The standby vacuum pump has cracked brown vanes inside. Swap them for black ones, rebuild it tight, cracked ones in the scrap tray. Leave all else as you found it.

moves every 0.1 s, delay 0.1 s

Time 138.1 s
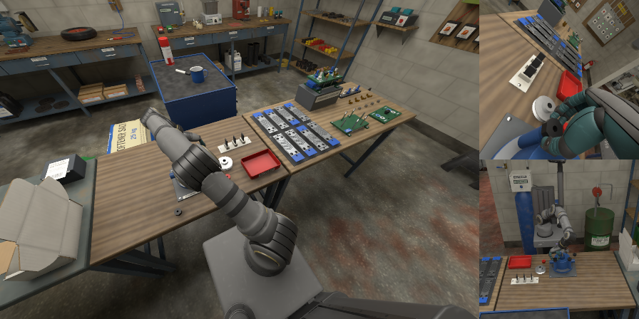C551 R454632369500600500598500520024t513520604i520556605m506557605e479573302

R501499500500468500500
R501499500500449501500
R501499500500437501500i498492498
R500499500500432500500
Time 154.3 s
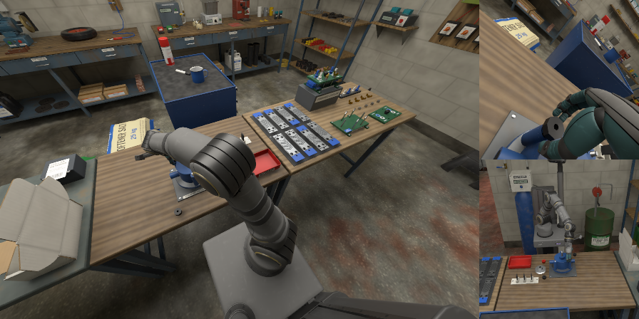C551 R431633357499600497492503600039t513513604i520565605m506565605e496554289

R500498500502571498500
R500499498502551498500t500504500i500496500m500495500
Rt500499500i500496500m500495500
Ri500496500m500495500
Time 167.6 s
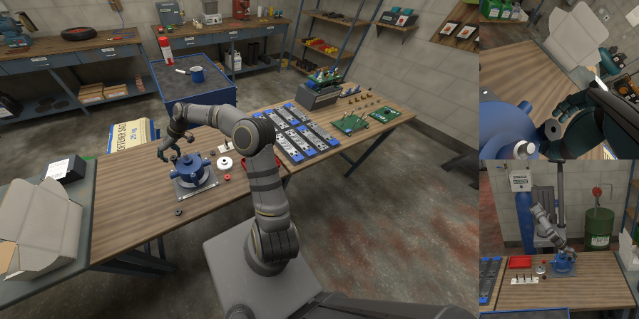C551 R430632357501600500405501470038t512514604i520564605m505565605e511568321

R503501501501573500500
R502499501501568501500
R500497501501563502500t501500500
R499496501501559502500
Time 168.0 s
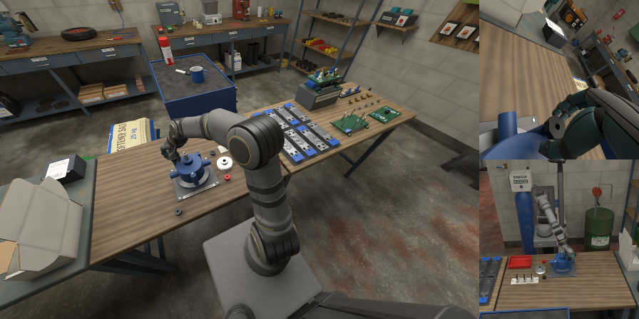C551 R431633357503600499412503548038t512514604i520564605m506565605e510554303

R499496501501557502500
R499497501502558501500
R499497502502563500500
R500497503503568499500
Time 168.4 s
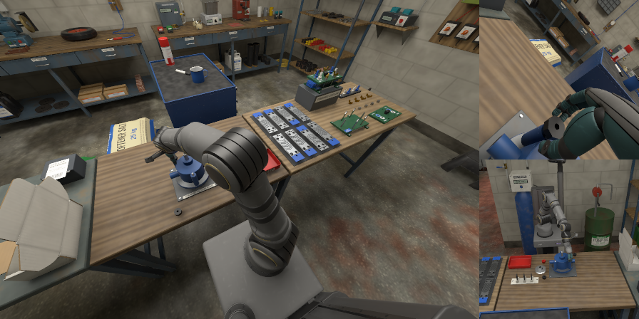C551 R431633357500600497459503591038t513514604i520564605m506565605e501552290

R500497503503571499500
R500498502503573498500t500502500i500498500m500498500
R500499500502573498500t500505500i500495500m500495500
R500500499501571498500i500495500
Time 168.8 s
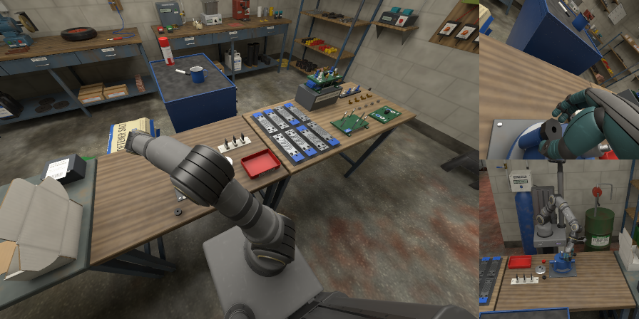C551 R431632358499600499536501593036t513515604i520563605m506564605e487559287

R500500498500552499500t500505500i500495500m500495500
Rt500501500i500495500m500495500
R501500498t500499500i500495500m500495500
R501500499500504500500i500495500m499500500
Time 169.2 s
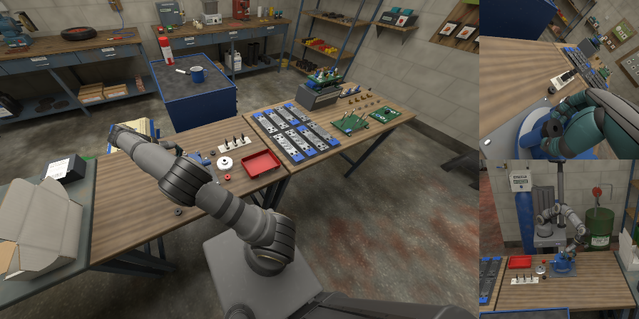C551 R431632358499600500580500560027t513518605i520557605m506558605e475573292

R500500499500501500500t500504499i499498499m500499499
R500500500t501511498i499496498m500496498
Rt501516497i499493498m500493498
R501499501500490500500t501516497i499491498m500492498
R501499501500468500500
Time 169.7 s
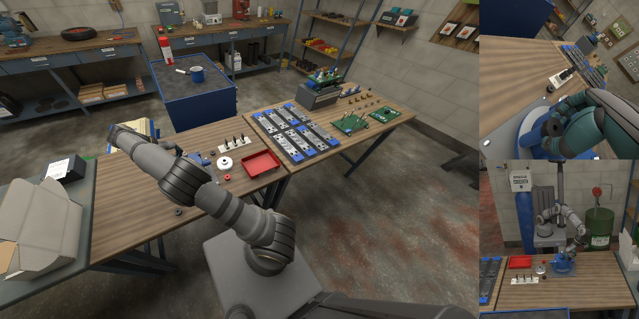C551 R431632357500600500581500559024t512520604i520556605m505557605e474574293

R501499501500447500500t502510498i499493498m500495498
R501499501500434500500
R500500500500429500500
R500500500500427500500t502513497
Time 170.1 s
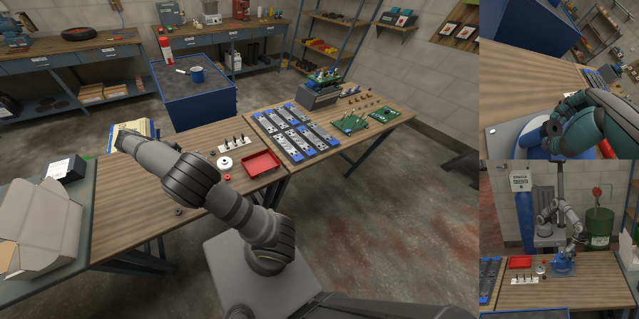C551 R431632358500600500546500589024t512520605i521555605m505556605e482563288

R500500499500429500500t501515496i499493498m500495498
R500500499500434501500t501517495i498492498m500494498
R500500500500439501500
R500500500501443501500t501515496
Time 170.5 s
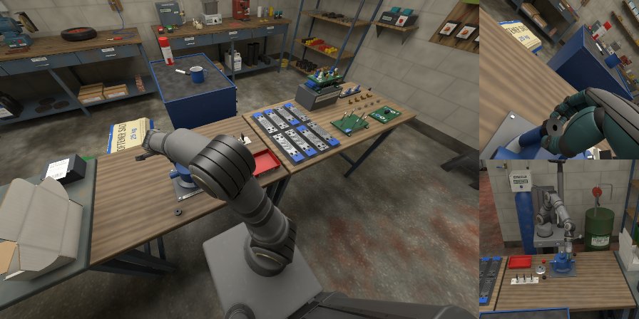C551 R431632357501600498469502595023t513521604i521556605m505556604e497553288

R500500501501445501500t501514496i499490497
R500500501501445501500
R500500501500440501500
R499499500499433501500
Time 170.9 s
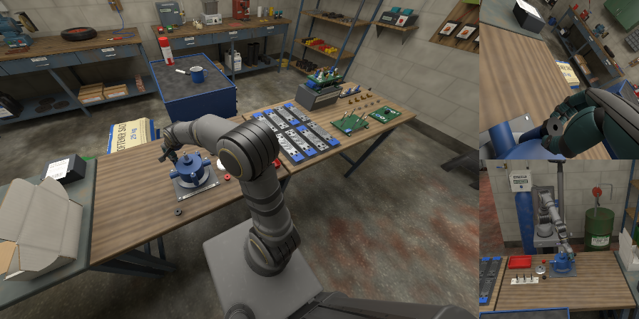C551 R431632357502600500419501558023t513521604i521556605m506557605e507553297

R499499500498429502500
R499498500498427502500
R500498500498426502500
R501499500498428501500t501511498i499495499m500496499
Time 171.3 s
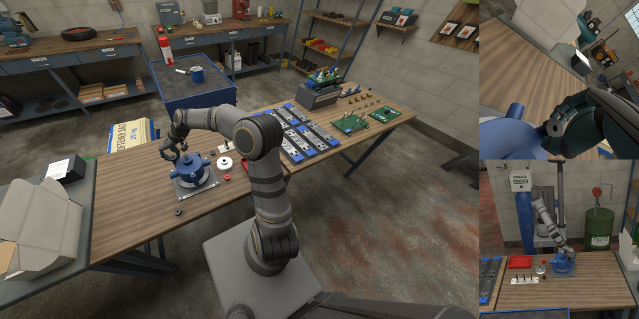C551 R431632357502600501401502486023t513520604i521555605m506556604e512562315

R501499501498434501500t500504500i500499500m500499500
R501499501498440500500t499500500i500501500m500501500
R502500500499451500500t499499500i500501500m500502500
Rt499498500i500501500m500503500
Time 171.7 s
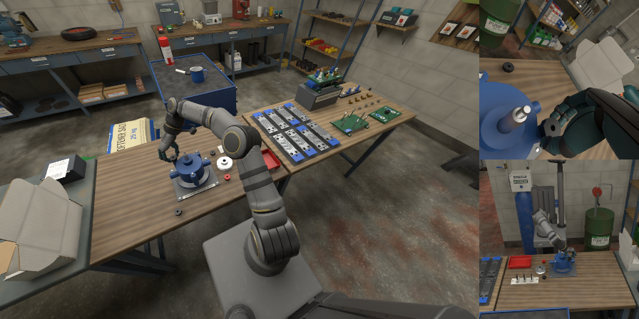C551 R430631357500600501439501421025t514519605i521557605m506555605e502580327

R503502499499495499500t499498500i500502500m500504500
R502501500499522499500t499495500i500506500m500507500
R501500500499543500500t500496499i499507499
R502499500500558500500t500498500i499504500
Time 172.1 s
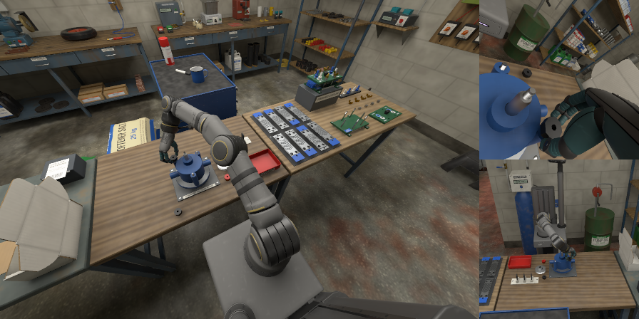C551 R431632357500600500453500412031t513516605i521560606m506560605e496586327

R502499500500566500500
R502500500499569500500
R502500500499570500500
R502501501500570500500
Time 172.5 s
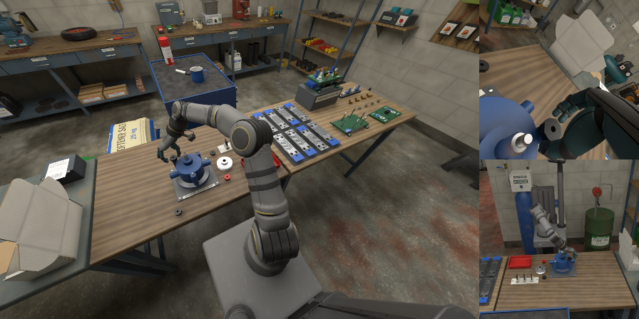C551 R430632357501600500408501461037t513514605i520564605m506564605e511567321

R503501501501569500500
R502500501501565501500
R501498501501561502500
R500497501501557502500
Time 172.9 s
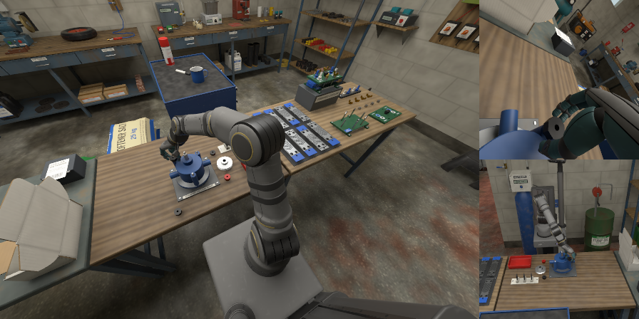C551 R431633357503600499407503536037t513514605i520564605m506564605e510555304

R499496501501556501500
R499496501501557501500
R499496502502561500500
R500497503503566499500
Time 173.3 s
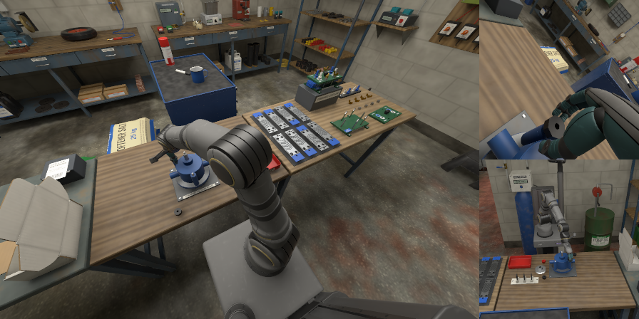C551 R431633357500600497447503585037t513514605i520564605m506564605e501552291

R500497503503569499500
R500498502503570499500t500505500i500496500m500497501
R500498500502570499500t500506500i500495500m500496501
R500500499501564498500t500506500i500494500m500495500
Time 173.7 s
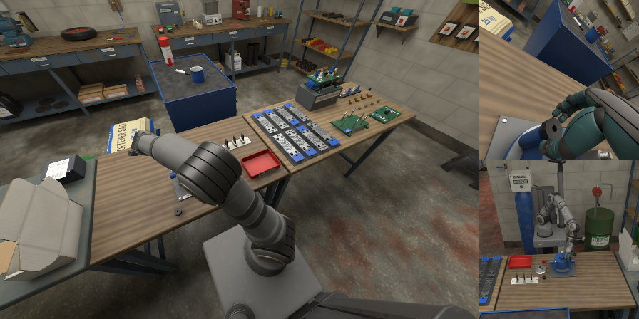C551 R431632358499600498519502598036t513515605i520564606m506564605e488558287

R500500498500544499500t500501500i500494500m500494500
R500501499500523499500t500499500i500494500m500494500
Ri500494500m500497500
Rt501505499i500498499m500498499
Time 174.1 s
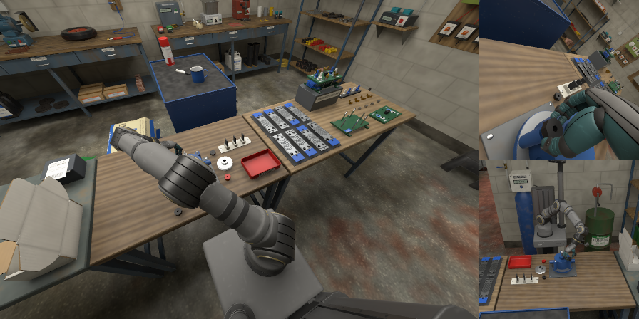C551 R431632358499600500569501572027t512518605i520557606m506558606e477569290

Rt501512498i499496498m500496498
R500500499500499500500t502517496i499493497m499494497
R501499500500484500500t502516496i499492498m499493497
R501499501500463500500t502516496i499490498m500492497
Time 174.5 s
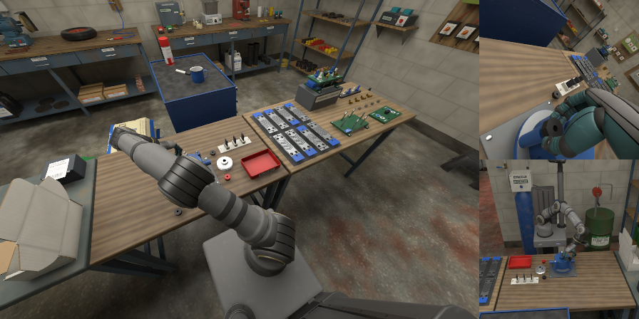C551 R431632357500600500570500571024t512521604i520556605m505557605e476570290

R501499501500444500500
R500499501500435500500
R500499500500431500500
R500499500500430500500
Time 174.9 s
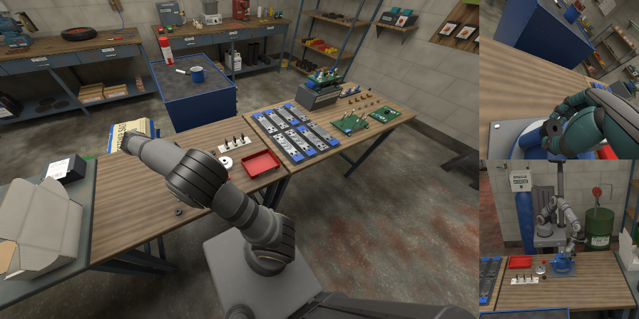C551 R431632358500600500528500596023t512520605i521555605m506556605e486560287

R500500499500433501500
R500500499500438501500
R500500500501442501500
R500500500501444500500
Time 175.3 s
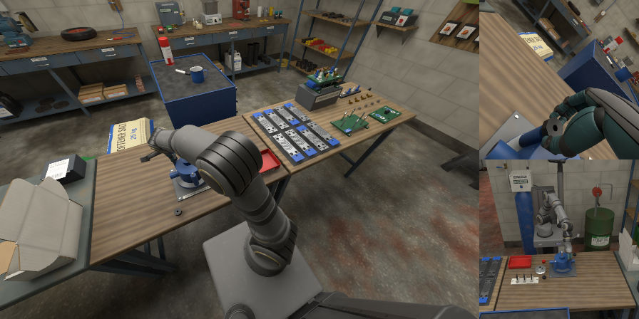C551 R431632357500600498461502592023t513521604i521556606m506556605e500553289

R500500501501444501500
R500500501500441501500
R500499501499436501500
R500499501498432502500
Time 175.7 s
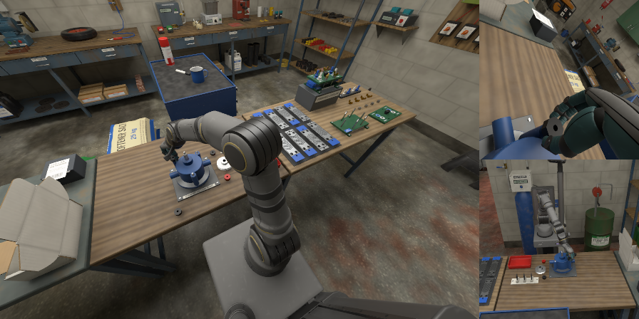C551 R431632357502600501410502544023t512521604i521556606m506557605e509554301

R500499500498430502500
R500499500498430502500
R500499500498430501500t501515496i498492497m499494498
R501499501498434501500t500507498i499497499m500498499
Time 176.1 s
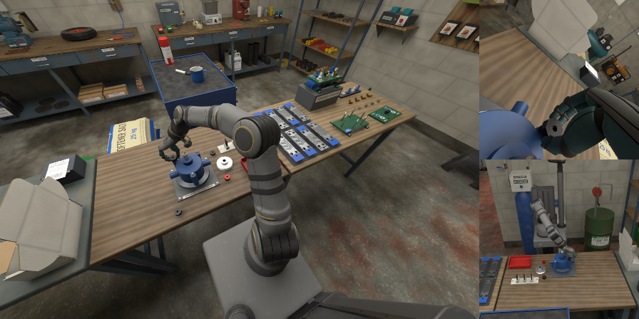C551 R431632357501600501405502469023t513520605i521555606m506556605e511565318

R501499501498440500500t499500500i500501500m500501500
R501500501499448500500t499500500i500501500m501502500
R502501500499465499500t499498500i500501500m500503500
R503501499499486499500t499498500i500501500m500503500
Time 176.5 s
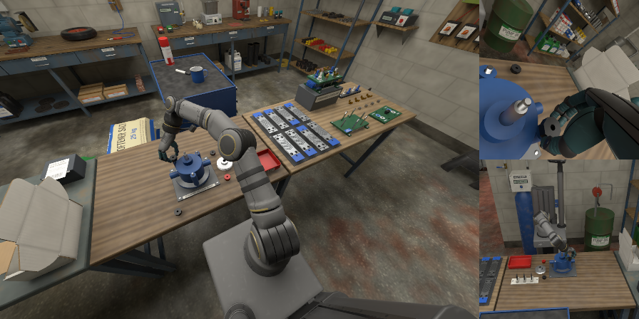C551 R430631357499600501447501415026t513519605i521558606m506557605e498583327

R503500499499514499500t499496500i500503500m500504500
R502499500499536500500t500495499i500508499m500506500
R501499500500554500500t500497500i499506500
R501500500500564500500
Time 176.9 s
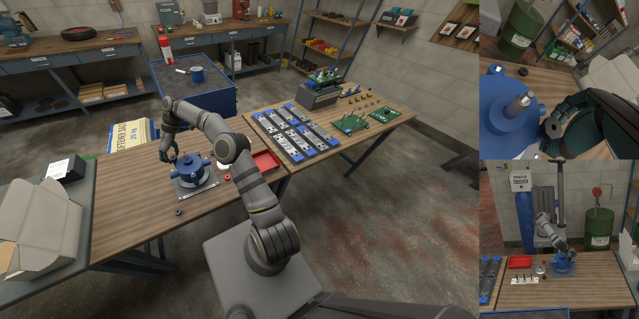C551 R431632357500600500446501416034t512515605i521562606m506561605e499583327

R502500500499569500500i499500500
R503500500499571501500
R503500501500572501500
R502501501500572500500
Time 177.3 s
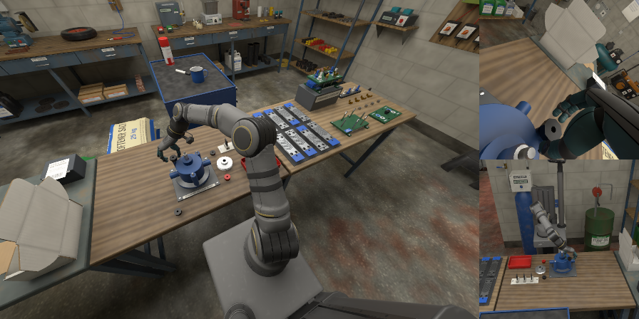C551 R430632357501600500407501464038t513514605i520565606m506564605e512564318

R502500501501568500500
R501499501501562501500
R500497501501558502500
R499496501501555502500
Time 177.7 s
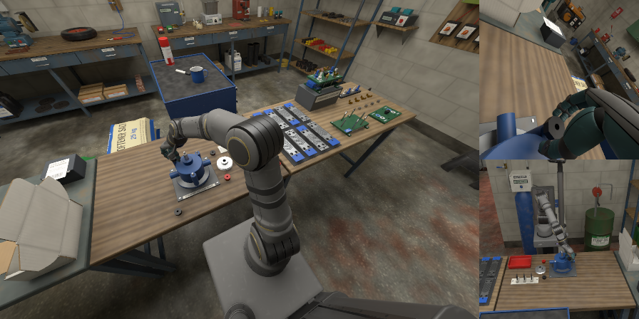C551 R431633357502600499413503549038t513514605i520565605m506564605e508553300

R499496501501555501500
R499497501502558500500
R500497502502564499500
R500497503503568499500
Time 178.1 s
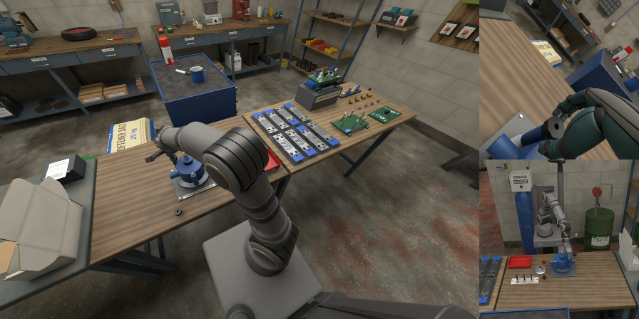C551 R431632357500600497458503591038t513514605i520565605m506564605e499553289

R500497502503571499500t500501500
R500498501502572498500t500506500i500495500m500496501
R500499500501572498500
R500500498501557498500t500506500i500495500m500495500
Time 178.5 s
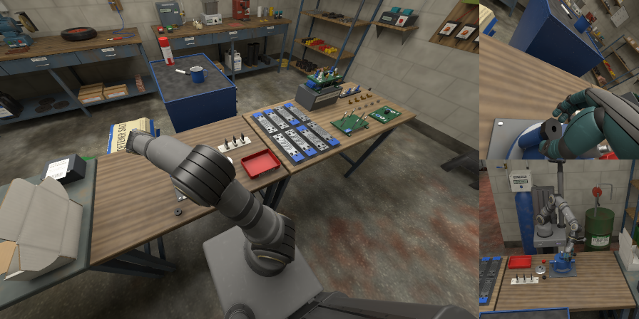C551 R431632358499600499534502594036t513515605i520564605m506564605e485561287

R500501498501535499500t500500499i500495500m500494500
Rt501499500i500495500m500494500
Ri500495500m500495500
Rt501501500i500499500m500499499
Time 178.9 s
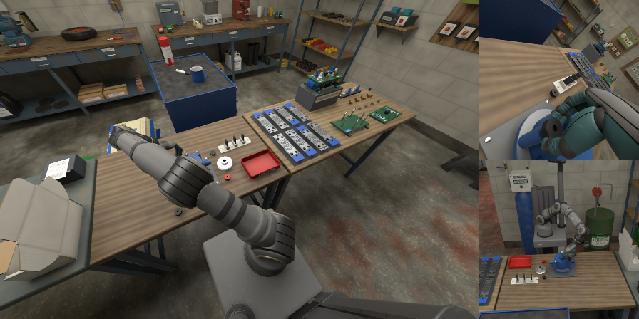C551 R431632358500600500575500566027t512518604i520557605m506558606e475571291

Rt501508499i500497499m499497498
R500500500500495500500t501514497i499494498m499494497
R500500501500476500500t501516496i499492498m499492497
R500499501500454500500
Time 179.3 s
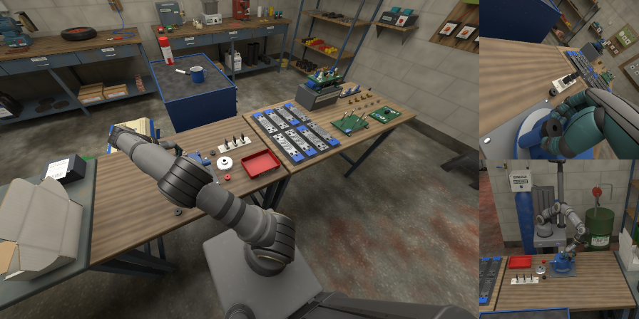C551 R431632357500600500575500566024t513520604i520556605m505557605e475572291

R500499501500438500500t501515496i499491497m500491497
R500499500500431500500
R500499500500429500500i499492498m501493498
R500499499500430500500t502516496
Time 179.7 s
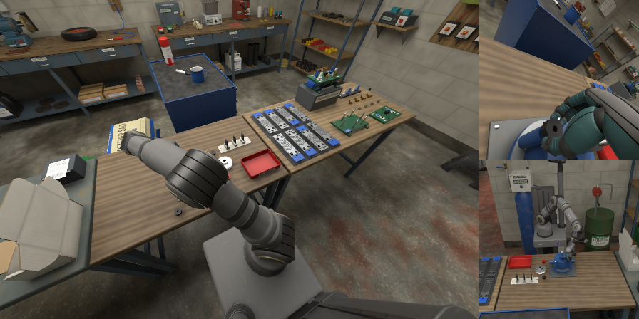C551 R431632358500600500536500593023t512520604i520555605m505555605e486560287

R500500499500434500500
R500500499500439501500
R500500500500443501500
R500500500500445501500
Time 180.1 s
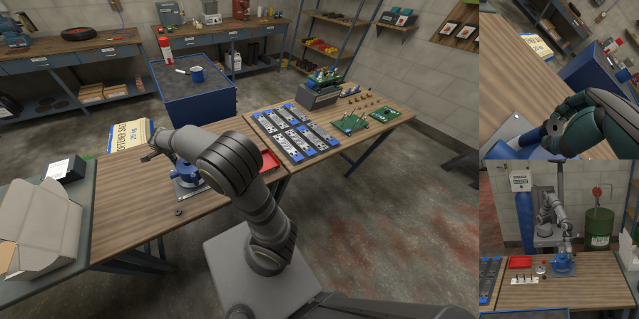C551 R431632357501600499453502588023t513521604i520556605m506556605e500553289

R500500501500445500500
R500500500500440501500
R500499500499435501500
R500499500498430502500
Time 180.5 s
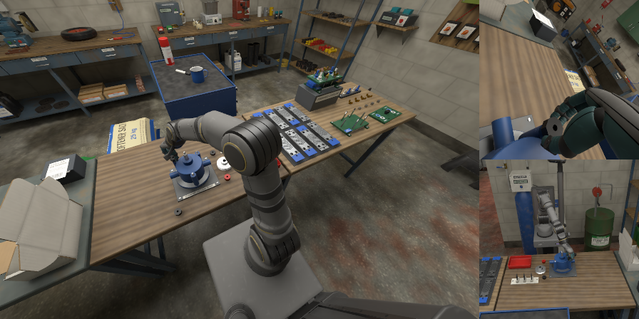C551 R431632357503600500410502544023t513521604i520556605m506556605e509554301

R500499500498428502500t500515496m499492497
R500499500498428502500
R500499500498429502500t500513497i499493498m500494498
R501499500498434501500t500505499i500498499m501498499
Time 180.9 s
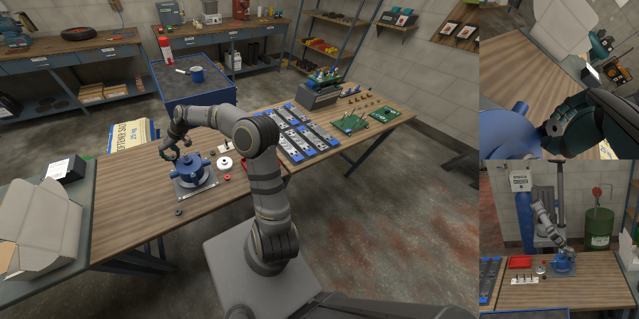C551 R431632357501600501406502467023t513520604i520556605m505555605e511565318

R501499501499439500500t500501500i500501500m501501500
R502500501499450500500t499500500i500502500m500502500
R502501500499468499500t499499500i500502500m500503500
R503501499499492499500t499498500i500502500m500503500
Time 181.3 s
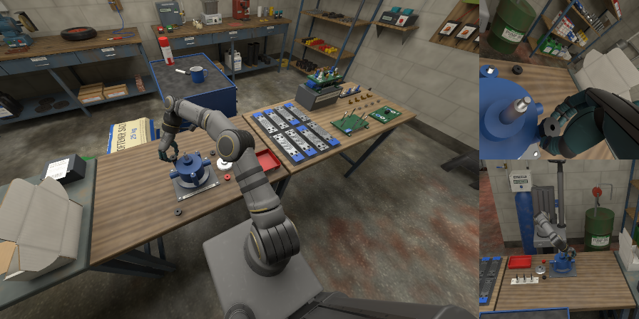C551 R430631357499600501449500414026t514519605i520558606m506556605e497584327

R502500499500519499500t500495500i500505500m500507500
R502500500500542500500t500494500i500506500m500507500
R501499500500557500500t500497500
R502500500499566500500i500502500
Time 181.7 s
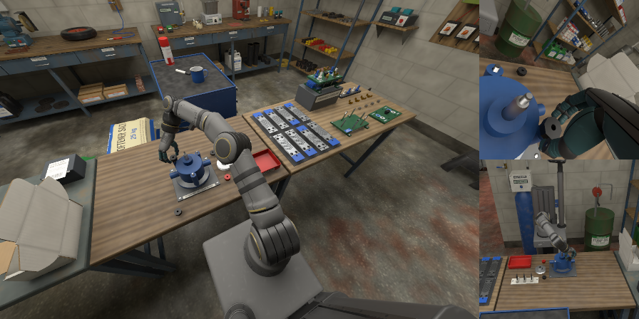C551 R431631357500600501443501418035t513515605i520563606m506562605e500582327

R502500500499569500500
R502500500500571501500
R503500501500571500500
R503501501500570500500
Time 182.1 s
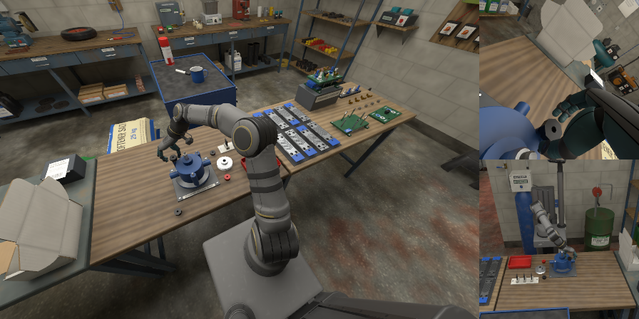C551 R430632357501600500402501478039t513514605i520565606m506565605e512563317

R502500502501566501500
R501498501501561501500
R500497501501558502500
R499496501501556502500
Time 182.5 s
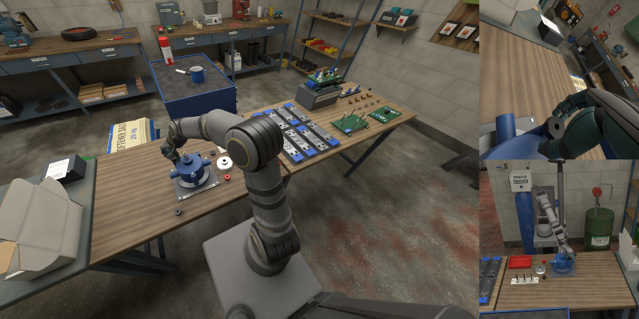C551 R431633357502600499414503551039t513514605i520565606m506565605e508553300

R499497501502557501500
R499497502502561500500
R499497502502566499500
R499497503503569499500
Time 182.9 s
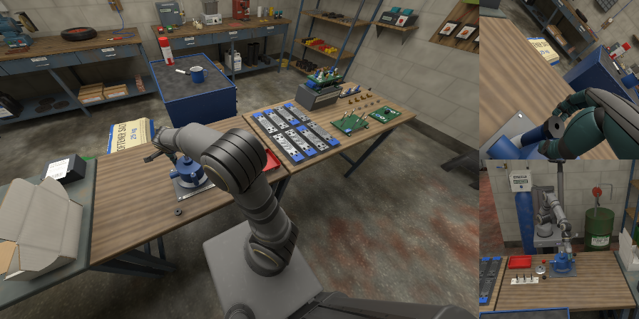C551 R431632357500600497462503592039t513514605i520565606m506565605e499553289

R500497502503570498500t500504500i500496500m500497500
R500498501502571498500t500506500i500495500m500495500
R500499499501566499500i500494500
R500500498501546499500t499505500i500494500m500495500
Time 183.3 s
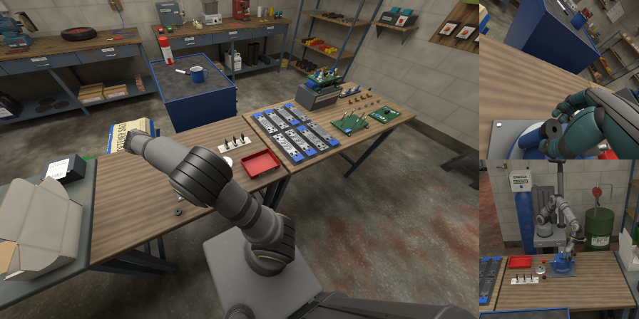C551 R431631358499600499538501592033t513517605i520562606m506563605e484562287

Rt500499500i500494500m500495500
Ri500494500m500495500
Rt501505499i500498499m500499499
Rt501512497i499495498m500497498
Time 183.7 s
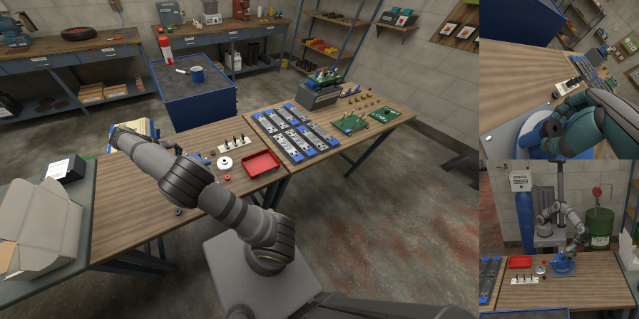C551 R431631357500600500571500571027t512518605i520557606m506558605e476570290

Rt501518496i499493498m499494498
R501500501500487500500t501514497m499494498
R501499501500465500500i499491498
R501499501500446500500m500494498
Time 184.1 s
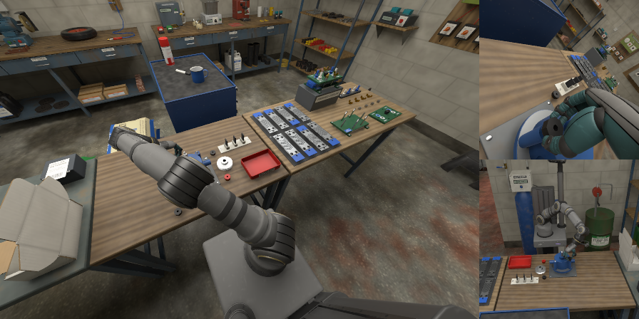C551 R431632357500600500569500572023t512521604i521557606m505558605e477570290

R501499501500435500500t502514496
R501500500500431500500t502515496
R501500500500430500500t502517495
R500500499500432500500
